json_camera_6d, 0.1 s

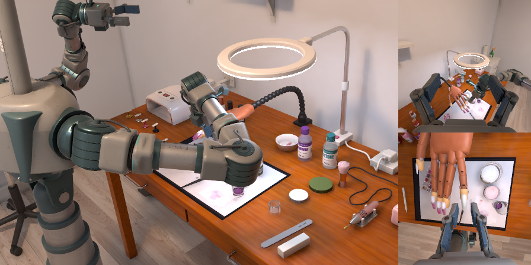R 42 7 1462, 25 64 73, 71 39 -59, 26. L -191 -348 1357, 99 6 -16, -17 54 -82, 96. Base. Camera 915, -10 -86 -50
{"right": {"position": [0.042, 0.007, 1.462], "rotation": [0.659, -0.660, 0.360, 0.710, 0.390, -0.586], "gripper": 0.026}, "left": {"position": [-0.191, -0.348, 1.357], "rotation": [-0.036, -0.838, -0.545, -0.167, 0.543, -0.823], "gripper": 0.096}, "base": [0.000, 0.000, 0.000]}

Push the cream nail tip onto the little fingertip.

{"right": {"position": [0.030, 0.009, 1.451], "rotation": [0.659, -0.660, 0.361, 0.710, 0.389, -0.586], "gripper": 0.046}, "left": {"position": [-0.191, -0.348, 1.357], "rotation": [-0.036, -0.838, -0.544, -0.167, 0.542, -0.824], "gripper": 0.096}, "base": [0.000, 0.000, 0.000]}
